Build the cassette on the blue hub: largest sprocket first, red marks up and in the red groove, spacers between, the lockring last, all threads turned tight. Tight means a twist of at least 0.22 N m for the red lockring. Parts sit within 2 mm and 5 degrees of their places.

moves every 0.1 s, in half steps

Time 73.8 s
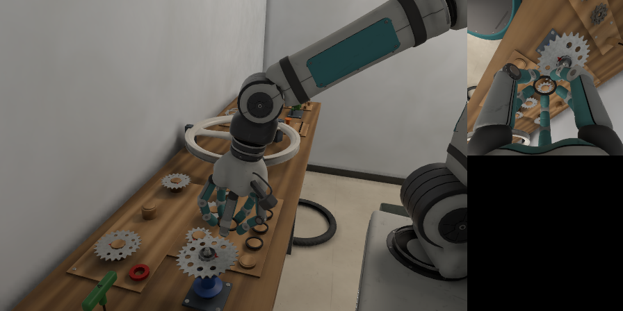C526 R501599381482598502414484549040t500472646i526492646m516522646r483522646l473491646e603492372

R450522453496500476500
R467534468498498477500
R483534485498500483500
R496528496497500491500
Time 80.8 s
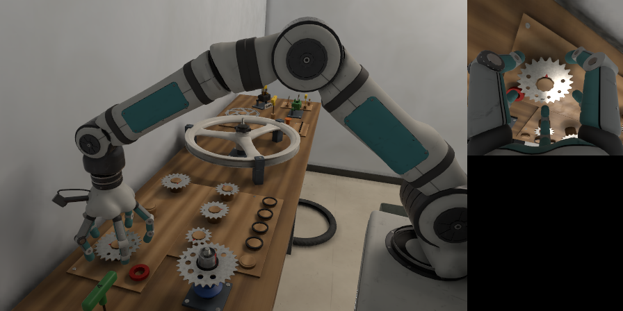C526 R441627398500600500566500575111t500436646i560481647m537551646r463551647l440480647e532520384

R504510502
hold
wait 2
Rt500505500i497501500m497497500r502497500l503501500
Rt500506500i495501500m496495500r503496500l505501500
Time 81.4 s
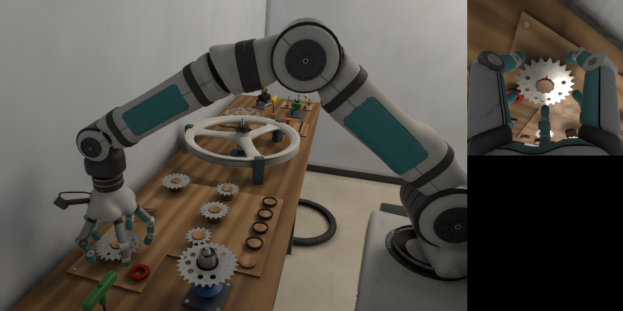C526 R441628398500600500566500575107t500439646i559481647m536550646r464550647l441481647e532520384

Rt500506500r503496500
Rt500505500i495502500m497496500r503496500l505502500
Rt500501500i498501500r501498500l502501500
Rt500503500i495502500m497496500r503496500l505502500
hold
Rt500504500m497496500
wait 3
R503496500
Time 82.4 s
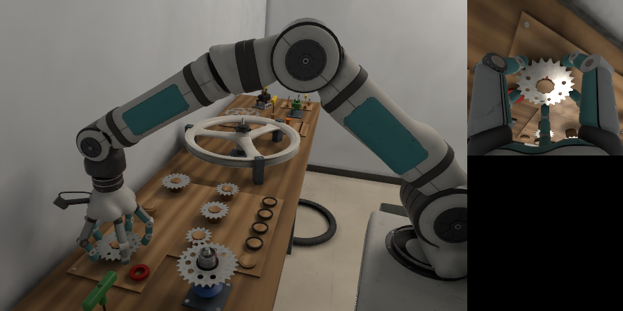C526 R441628398500600500566500575096t500444646i554483647m533545646r467546647l446483647e532520384

R503488500
R503478500
R507468499500498503500
R513458496501496504500
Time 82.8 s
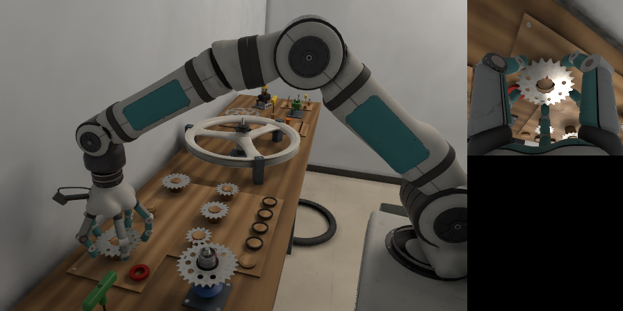C526 R442624398500600500566500575096t500444646i554483647m533545646r467546647l446483647e534519383

R519454493501490507500
R523454492503480511500
R526456489505470517500
R530458488508462523500
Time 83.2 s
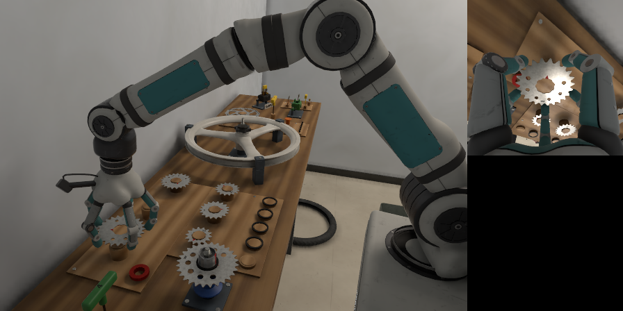C526 R445615396491600502555504584096t500444646i554483647m533545646r467546647l446483647e543510381

R534460487511452526500
R534462487515442524500
R536466485519436523500
R539470485523432522500
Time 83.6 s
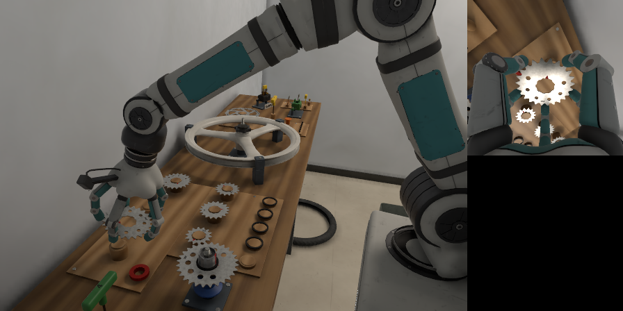C526 R451607393472596504516500599096t500444646i554483647m533545646r467546647l446483647e559500378

R541472483525432518500
R541474483527432513500
R541478483528432509500
R543480481528434504500
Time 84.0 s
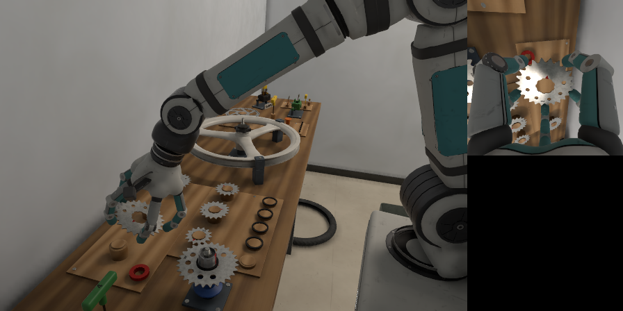C526 R459602389459591505468480593096t500444646i554483647m533545646r467546647l446483647e573495376

R544482480528434498500
R543486481528434498500m498496500l504500500
R544488483528434495500
R546490481527434491500
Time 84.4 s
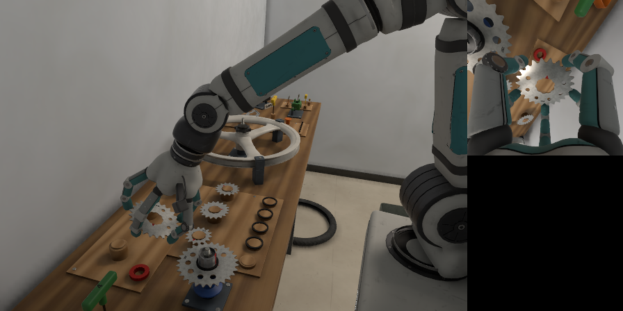C526 R468599385458591504429464561096t500444646i554483647m533545647r467546647l446482647e583493374

R544492480526434487500
R543494478523432481500
R543496481522432477500
R543496481519432474500
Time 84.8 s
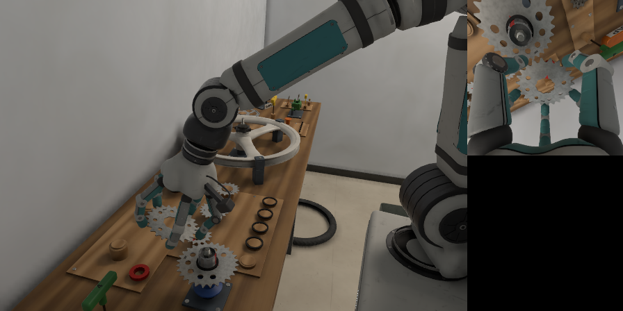C526 R478599380468595502406468513096t500444646i554483647m533545647r467546647l446482647e588492374

R542498480515434472500
R542502480509440472500
R541508483506448472500
R539512483503458475500
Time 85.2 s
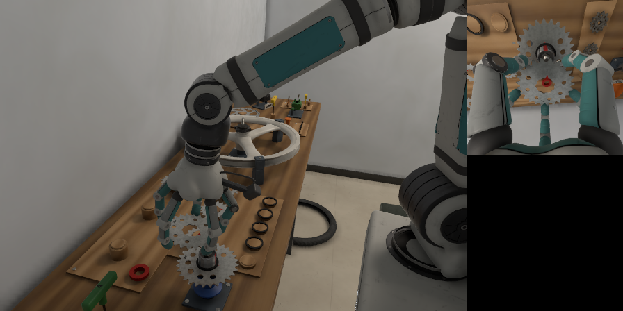C526 R487600376488599500406488468096t500444646i554483647m533545647r467546647l446482647e586492373

R536520483502468479500
R530530488500478486500
R521532493500486492500
R513526496
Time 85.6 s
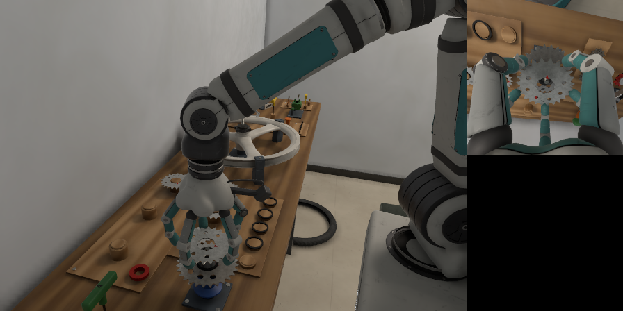C526 R493605373499600500413499451096t500444646i554483647m533545647r467546647l446482647e582493373

R504518499
hold
R501502501
hold
hold
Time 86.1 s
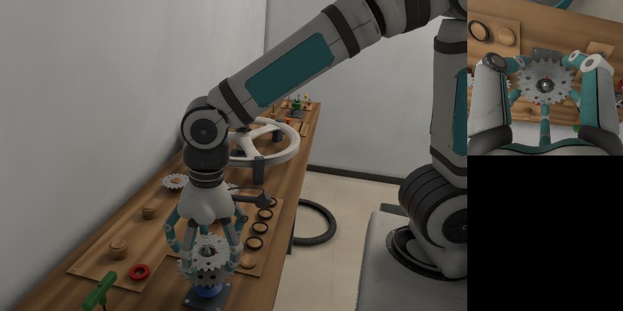C526 R493608373500600500413500451096t500444646i554483647m533545647r467546647l446482647e581493373

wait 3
R503500500
R504502502500502500500
hold
R503500503i496500500r503497500l503502500
R501500501
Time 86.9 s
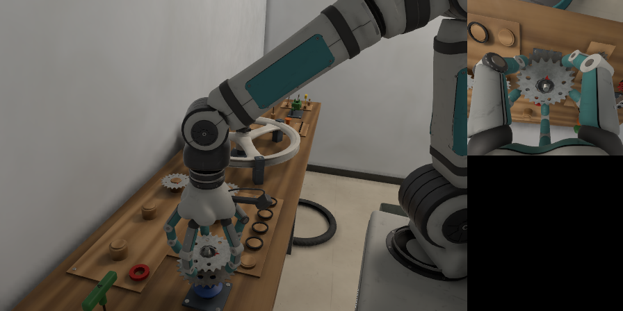C526 R494609373500600500413500451096t500444646i554482647m533545647r467546647l446482647e581493373

R499500501500502500500
R500498500
R503498500500498500500
R504500502500498500500
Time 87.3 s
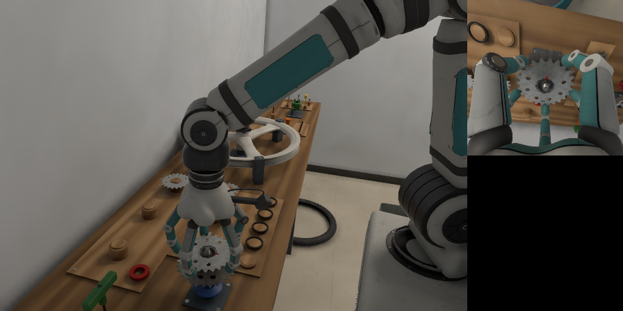C526 R494609373500600500413500451096t500444646i553482647m533545647r467546647l446483647e581493373

R503500503500502500500
R501500501500502500500i496502500m496496500l504500500
R501500499499498501500
hold
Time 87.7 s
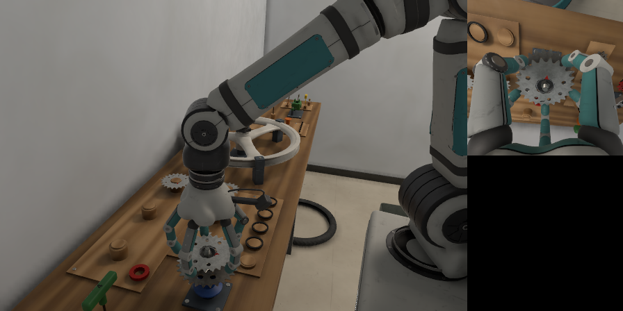C526 R493609373499600500413499451096t500444646i553482647m532545647r467545647l446482647e581493373

R503500503500500500500
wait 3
R500500500
hold
R503498500
R504498502500502500500
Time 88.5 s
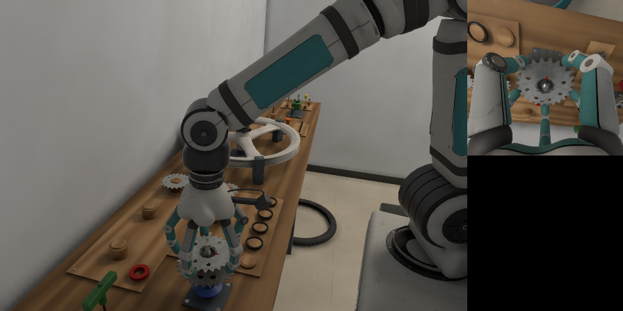C526 R493609373500600500412500452096t500444646i553482647m532545647r467545647l446482647e581493373

R503500503500500500500
R500500503
R500500500
R501500499500502500500m498496499r502497499
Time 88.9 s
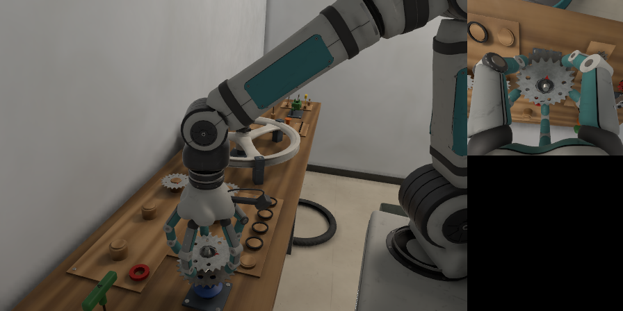C526 R493609373500600500412500452096t500444646i553482647m532545647r467545647l446482647e581493373

R503500500
R504500504500498500500
R503500503
R503500500500500500500
